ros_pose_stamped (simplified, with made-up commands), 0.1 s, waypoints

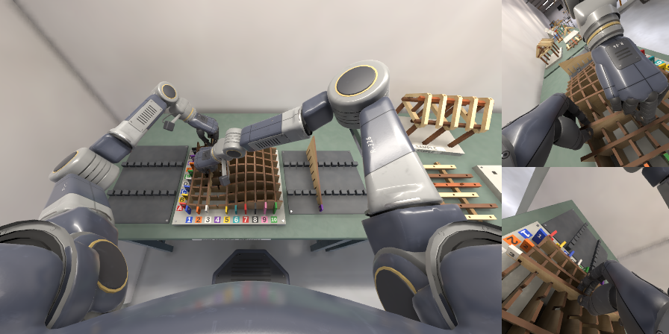R 452 165 97, 23 3 -97, 2 100 4, 1, tips 15 38 124, 24 54 125, 5 54 126, -11 43 56, -22 42 51. L 557 164 130, -5 0 -100, 1 100 0, 0, tips 15 -38 124, 16 -53 125, 6 -45 63, -10 -42 56, -22 -42 51. Base. Head 0 57. Camera 104 1 663, 54 0 -84, 0 -100 0
right_pose: {position: {x: 0.4518, y: 0.1654, z: 0.0972}, orientation: {x: 0.010, y: 0.993, z: 0.018, w: 0.116}}
right_gripper: {position: 0.0011}
right_thumb: {thumb_x: 0.0147, thumb_y: 0.0382, thumb_z: 0.1244}
right_index: {index_x: 0.0243, index_y: 0.0541, index_z: 0.1255}
right_middle: {middle_x: 0.0051, middle_y: 0.0544, middle_z: 0.1256}
right_ring: {ring_x: -0.0105, ring_y: 0.0427, ring_z: 0.0560}
right_little: {little_x: -0.0219, little_y: 0.0417, little_z: 0.0508}
left_pose: {position: {x: 0.5575, y: 0.1637, z: 0.1296}, orientation: {x: -0.003, y: -1.000, z: 0.001, w: 0.026}}
left_gripper: {position: 0.0000}
left_thumb: {thumb_x: 0.0153, thumb_y: -0.0381, thumb_z: 0.1238}
left_index: {index_x: 0.0164, index_y: -0.0531, index_z: 0.1252}
left_middle: {middle_x: 0.0064, middle_y: -0.0449, middle_z: 0.0630}
left_ring: {ring_x: -0.0101, ring_y: -0.0424, ring_z: 0.0560}
left_little: {little_x: -0.0219, little_y: -0.0418, little_z: 0.0513}
base: {forward: 0.0000, left: 0.0000, turn_left: 0.000}
head: {pan: 0.001, tilt: 1.000}

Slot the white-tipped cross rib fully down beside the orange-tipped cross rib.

right_pose: {position: {x: 0.4528, y: 0.1656, z: 0.0973}, orientation: {x: 0.011, y: 0.993, z: 0.018, w: 0.117}}
right_gripper: {position: 0.0095}
right_thumb: {thumb_x: 0.0148, thumb_y: 0.0331, thumb_z: 0.1246}
right_index: {index_x: 0.0243, index_y: 0.0591, index_z: 0.1254}
right_middle: {middle_x: 0.0051, middle_y: 0.0590, middle_z: 0.1256}
right_ring: {ring_x: -0.0108, ring_y: 0.0430, ring_z: 0.0560}
right_little: {little_x: -0.0207, little_y: 0.0400, little_z: 0.0524}
left_pose: {position: {x: 0.5580, y: 0.1637, z: 0.1283}, orientation: {x: 0.000, y: -1.000, z: -0.001, w: 0.026}}
left_thumb: {thumb_x: 0.0184, thumb_y: -0.0573, thumb_z: 0.1169}
left_index: {index_x: 0.0198, index_y: -0.0348, index_z: 0.1169}
left_middle: {middle_x: 0.0064, middle_y: -0.0449, middle_z: 0.0628}
left_ring: {ring_x: -0.0101, ring_y: -0.0430, ring_z: 0.0559}
left_little: {little_x: -0.0211, little_y: -0.0408, little_z: 0.0525}
base: {forward: 0.0001, left: -0.0001, turn_left: 0.000}
head: {pan: -0.003, tilt: 0.994}
